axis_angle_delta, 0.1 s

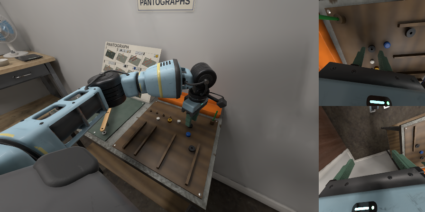R 384 -198 228, 0 0 -100, 0 100 0, 110. L 582 134 42, -1 0 -100, -98 20 0, 38. Base. Head 34 39. Camera 210 48 413, 64 44 -63, 56 -83 0

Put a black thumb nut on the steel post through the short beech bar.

right position: 0.0 0.0 0.0
left position: 0.0 0.0 -1.1
base: 0.0 0.0 0.0
